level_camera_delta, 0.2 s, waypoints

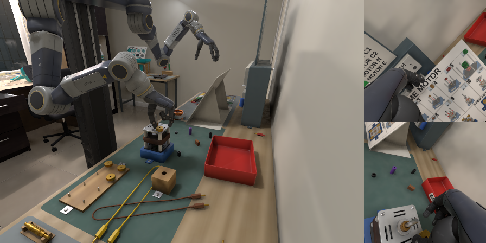R -67 266 599, 0 100 0, 93 0 38, 21, tips 18 22 124, 15 75 125, 7 43 74, -10 40 66, -21 39 60. L 130 69 1078, 0 100 0, -81 0 58, 96, tips 15 12 123, 21 -106 124, 4 -106 125, -13 -107 122, -28 -104 102. Base. Camera 1202, 1 39 92, 100 -2 0

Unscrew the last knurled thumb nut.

R491500488500500500503t498496501i500501500m500500500r500500500l499500500 L501500500500500500500 B500500500
